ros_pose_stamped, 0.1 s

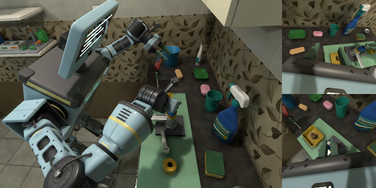R 570 -36 172, 33 62 -71, 88 -47 0, 10. L 517 222 260, 77 -16 -61, -20 -98 0, 60. Base. Camera 572 -519 662, -21 72 -67, 97 22 -7
right_pose: {position: {x: 0.5705, y: -0.0360, z: 0.1721}, orientation: {x: -0.793, y: -0.477, z: -0.324, w: 0.196}}
right_gripper: {position: 0.0097}
left_pose: {position: {x: 0.5173, y: 0.2223, z: 0.2600}, orientation: {x: 0.894, y: -0.091, z: 0.437, w: 0.045}}
left_gripper: {position: 0.0603}
base: {forward: 0.0000, left: 0.0000, turn_left: 0.000}

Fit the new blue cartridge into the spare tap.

right_pose: {position: {x: 0.5705, y: -0.0360, z: 0.1660}, orientation: {x: -0.793, y: -0.477, z: -0.324, w: 0.196}}
right_gripper: {position: 0.0004}
left_pose: {position: {x: 0.5170, y: 0.2225, z: 0.2600}, orientation: {x: 0.894, y: -0.091, z: 0.437, w: 0.045}}
